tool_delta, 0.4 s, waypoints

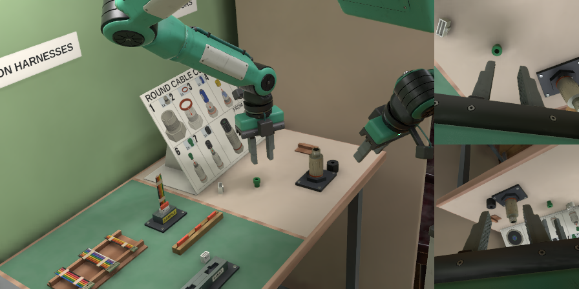R 279 573 1005, -29 83 48, -85 0 -53, 45. L 53 642 1147, 1 100 0, 94 -1 33, 32. Base. Camera 1528, -4 46 89, 100 9 0

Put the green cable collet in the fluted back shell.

R500500500 L505483523501499467500 B500500500
